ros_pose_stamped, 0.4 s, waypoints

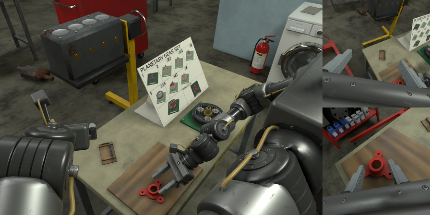R 392 165 53, 34 71 -61, 90 -44 0, 55. L 491 382 403, 72 -40 -56, -53 -84 -8, 110. Base. Camera 45 527 821, 53 -56 -64, -72 -69 1
right_pose: {position: {x: 0.3918, y: 0.1648, z: 0.0529}, orientation: {x: -0.760, y: -0.476, z: -0.374, w: 0.236}}
right_gripper: {position: 0.0555}
left_pose: {position: {x: 0.4909, y: 0.3823, z: 0.4031}, orientation: {x: 0.844, y: -0.264, z: 0.458, w: 0.093}}
left_gripper: {position: 0.1100}
base: {forward: 0.0000, left: 0.0000, turn_left: 0.000}

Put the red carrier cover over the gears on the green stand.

right_pose: {position: {x: 0.3993, y: 0.1817, z: 0.0345}, orientation: {x: -0.761, y: -0.476, z: -0.373, w: 0.236}}
left_pose: {position: {x: 0.4910, y: 0.3823, z: 0.4031}, orientation: {x: 0.844, y: -0.264, z: 0.458, w: 0.094}}
base: {forward: 0.0002, left: 0.0000, turn_left: 0.000}
